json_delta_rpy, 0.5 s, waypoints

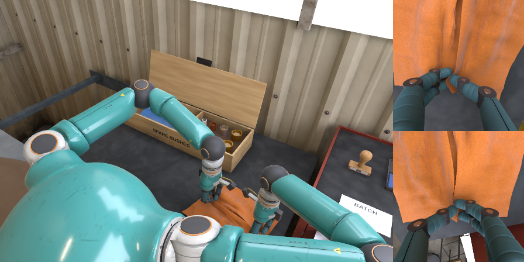R 360 -298 17, 1 1 -100, 98 -17 1, 0, tips 0 -10 143, 12 1 146, -12 6 144. L 371 -112 16, 0 -1 -100, -100 2 0, 0, tips 0 -6 141, 12 -19 145, -12 -21 145. Base. Camera -169 -388 789, 67 41 -62, 54 -84 2

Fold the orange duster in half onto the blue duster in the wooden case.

{"right": {"position": {"x": -2.4, "y": -0.3, "z": 2.8}, "rotation": {"roll": 0.0, "pitch": 0.4, "yaw": 0.2}, "grip": 0.32, "thumb": {"thumb_x": 0.0, "thumb_y": -28.7, "thumb_z": 2.9}, "index": {"index_x": 0.0, "index_y": 30.6, "index_z": 2.1}, "middle": {"middle_x": 0.0, "middle_y": 32.4, "middle_z": 3.7}}, "left": {"position": {"x": -1.0, "y": 0.4, "z": -3.8}, "rotation": {"roll": 0.2, "pitch": 0.5, "yaw": 0.0}, "thumb": {"thumb_x": 0.0, "thumb_y": -4.4, "thumb_z": -2.5}, "index": {"index_x": 0.0, "index_y": 6.1, "index_z": -1.1}, "middle": {"middle_x": 0.0, "middle_y": 4.0, "middle_z": -1.0}}, "base": {"forward": 0.0, "left": 0.1, "turn_left": 0.0}}
